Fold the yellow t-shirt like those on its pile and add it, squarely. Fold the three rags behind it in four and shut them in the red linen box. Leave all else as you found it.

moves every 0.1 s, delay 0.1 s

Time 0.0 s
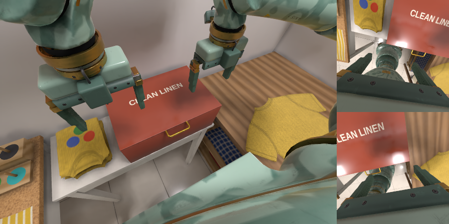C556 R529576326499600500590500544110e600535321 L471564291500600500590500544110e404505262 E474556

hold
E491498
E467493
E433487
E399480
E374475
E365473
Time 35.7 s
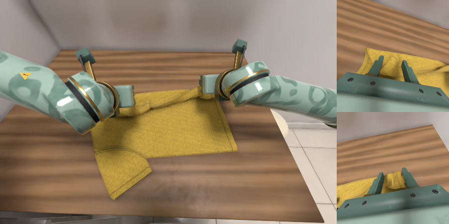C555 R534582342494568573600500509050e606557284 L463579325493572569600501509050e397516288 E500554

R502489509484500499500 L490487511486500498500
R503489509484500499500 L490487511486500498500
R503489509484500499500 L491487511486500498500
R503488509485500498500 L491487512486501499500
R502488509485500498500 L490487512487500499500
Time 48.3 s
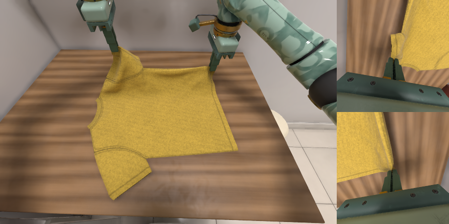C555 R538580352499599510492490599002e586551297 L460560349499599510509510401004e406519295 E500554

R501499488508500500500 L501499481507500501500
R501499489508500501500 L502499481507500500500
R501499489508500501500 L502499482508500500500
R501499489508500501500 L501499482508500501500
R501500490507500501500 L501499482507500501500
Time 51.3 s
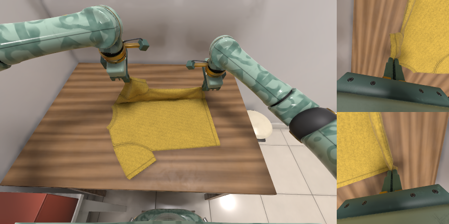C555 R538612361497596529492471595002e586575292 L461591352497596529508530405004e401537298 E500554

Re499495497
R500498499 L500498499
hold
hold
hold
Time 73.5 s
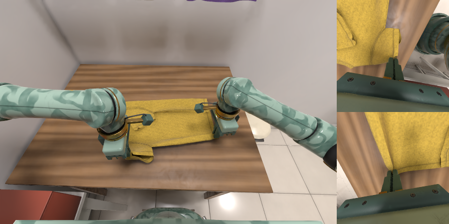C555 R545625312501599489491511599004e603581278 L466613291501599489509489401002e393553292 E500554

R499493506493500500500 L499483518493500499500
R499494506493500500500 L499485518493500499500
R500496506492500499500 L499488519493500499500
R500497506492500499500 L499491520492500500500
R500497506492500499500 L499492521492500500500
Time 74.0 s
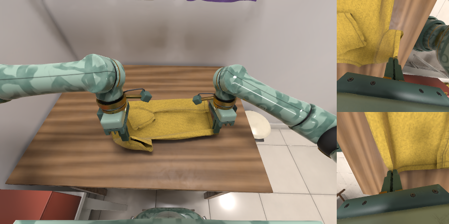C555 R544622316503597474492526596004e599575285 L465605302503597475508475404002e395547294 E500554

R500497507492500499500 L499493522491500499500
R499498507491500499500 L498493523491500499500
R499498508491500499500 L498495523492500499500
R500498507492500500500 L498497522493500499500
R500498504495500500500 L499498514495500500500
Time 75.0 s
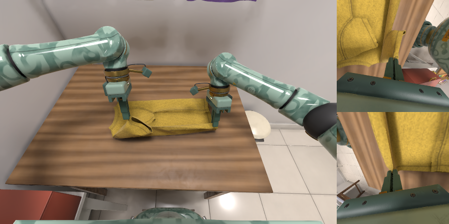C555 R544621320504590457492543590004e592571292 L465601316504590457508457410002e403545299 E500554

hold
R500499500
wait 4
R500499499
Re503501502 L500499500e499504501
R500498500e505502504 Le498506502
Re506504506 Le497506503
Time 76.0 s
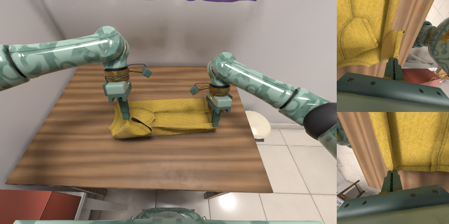C555 R544620320504590457492543590004e593570293 L465600316504590457508457410002e402545299 E500554

Re507504507 L500498500e496504504
Re508505508 Le496506505
Re508505509 Le496507506
Re508506510 Le496508506
R500499500e508506510 Le496508507
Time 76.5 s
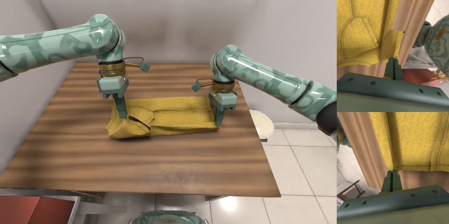C555 R544611316504590457492543590004e597564292 L465591311504590457508457410002e400540297 E500554

Re508506510 Le496508507
Re507506510 L500499499e496507506
Re506506509 Le497507506
Re505505508 L500500499e498506505
R500500499e504504507 L500500499500501500500e498506504
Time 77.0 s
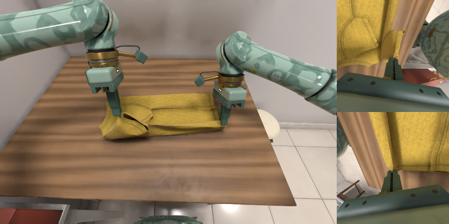C555 R544600310504590457492543590004e600556291 L464580305504590457508457410002e398533294 E500554

Re503503505 Le499505504
R500501500 L500500500
hold
hold
R500500499
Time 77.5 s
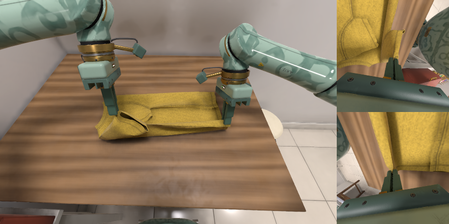C555 R544596308504590457492544590004e601553291 L464576303504590457507457410002e398530293 E500554

hold
hold
hold
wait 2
R500500503499500500500 L499503510
R500501506498501500500 L498507522499500500500
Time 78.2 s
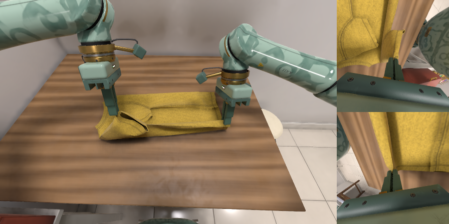C555 R544596308504590456492544590004e601553291 L464577304504590457507457410002e398530294 E500554

R499502508498501500500e496495506 L497510527
R499502508498500500500e495493506 L498511527
R499501507498500500500e495494505 L498511525
R500501507498500500500e494495504 L498512524500500500500
R500504506497500500500e494497504 L499515523
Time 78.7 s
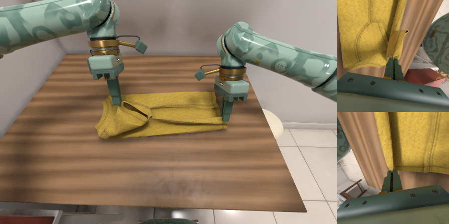C555 R544597312504588453493547588004e598550293 L463581317504589455507455411002e404534297 E500554

R500504507497500500500e493497504 L499516523499499500500
R500504506498500499500e493497504 L499517522
R500504505498500499500e494497504 L498518521500500500500
R500505505497500500500e493498504 L498520520500500500500
R500506505497500500500e493498504 L499521519499500500500
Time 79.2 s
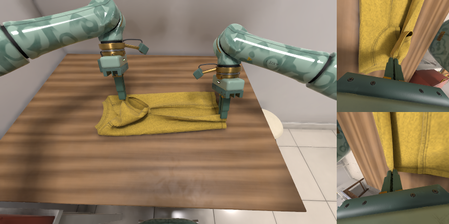C555 R544599315504586448493552585004e594548295 L462591329504588454508453412002e413540301 E500554

R501506505497500500500 L500522518
R501506504497500500500 L500522515500500500500
L500513509500500500500
R500501500499500499500 L500505503
hold
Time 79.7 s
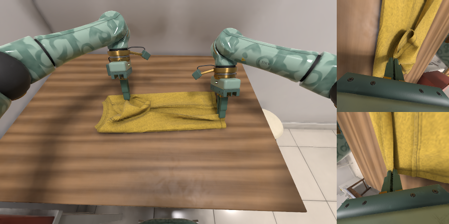C555 R544602317504583444493556583004e592549296 L462600336504588452508452413002e420545302 E500554

R500499500
hold
hold
hold
R499499504503500501517 L499501504501500500518
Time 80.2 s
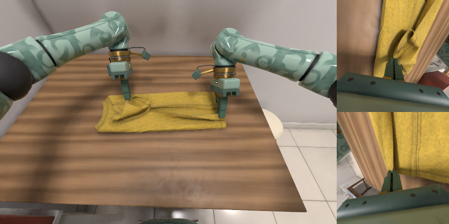C555 R544602317505583444493556583004e591549297 L462600336504588452508452413002e420545302 E500554

R499499509507500501500 L499502509503500500500
R499499513510500501500 L499501512505500500500
R499498515511500501500 L499498513506500500500
R499497512511500501500 L498495510506500501500
R499496508510500501500 L498493507507500501500
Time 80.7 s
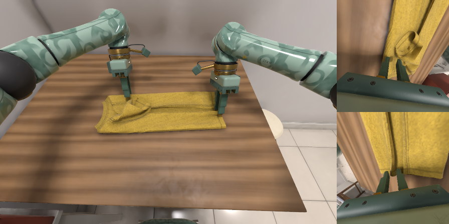C555 R543601324503591458493542591021e593550296 L462600342503591459508459409020e421545303 E500554

R500494504509500501500 L498492503508500501500
R500492502509500500500 L497492501508500500500
R500491501508500500500 L496491501508500500500
R499490500508500501500 L496489501508500501500
R500489500508500501500 L496488500508500501500
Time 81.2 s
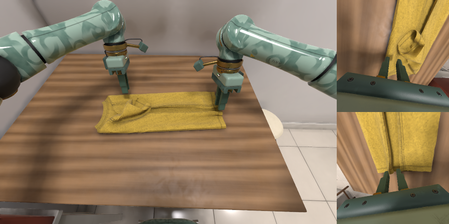C555 R543597325502596473492527596021e597549294 L460596344502596473508473404020e414543301 E500554

R500489499508500501500 L496487498508500501500
R500488498507500501500 L495486497508500501500
R500487497507500501500 L495486496507500500500
R500491498505500500500 L497490497504500500500
hold
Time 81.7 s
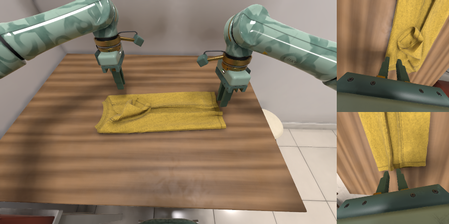C555 R543592325501599486492514599021e601547292 L458589343501599485508485401020e407540298 E500554

hold
hold
L505500486504500500492
L510500473508500501500
L511500467510500501495
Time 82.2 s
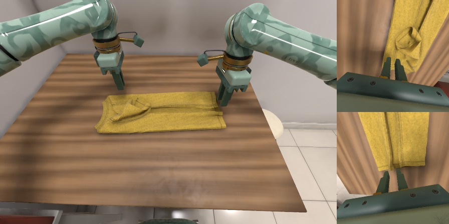C555 R543592325501599486492514599021e601547292 L460590337501600491508491401012e403540296 E500554

L511500468510500501495
L511501470509500501500
L511502471508500501500
L511504471507500500500
R500499499 L510506470506500500500
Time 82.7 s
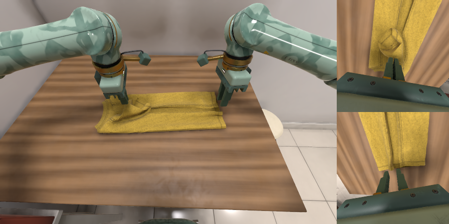C555 R543592325501599486492514599021e601547292 L466591322499600507508507401004e397540293 E500554

L510512471
L510519474
L506526486
L502526498
L500517503
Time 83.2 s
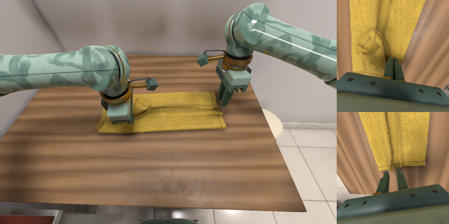C555 R543592325501599486492514599021e601546292 L469601313499600510508510401004e398545293 E500554

L500506502500500500500
hold
L500499499
L500499500
L500500507
L499500513
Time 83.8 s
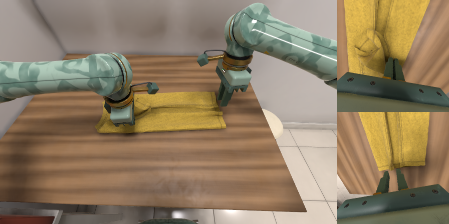C555 R543592325501599486492514599021e601546292 L469603315499600510508510401004e399547293 E500554

L499500516
L499500517
L499500517
L499500517
L499500517
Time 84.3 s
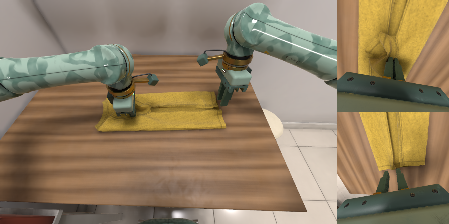C555 R543592325501599486492514599021e601546292 L469603324499600509508509401004e400547294 E500554

L499499517
L499499518
L499499519
L499500520e507506503
L499500520
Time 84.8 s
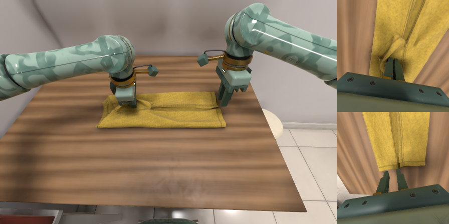C555 R543592325501599486492514599021e601546292 L468603333499600509508509401004e403549296 E500554

L498500518
L498499516
L498497510500500500500
L497495506499500500500
L495490503499500500500
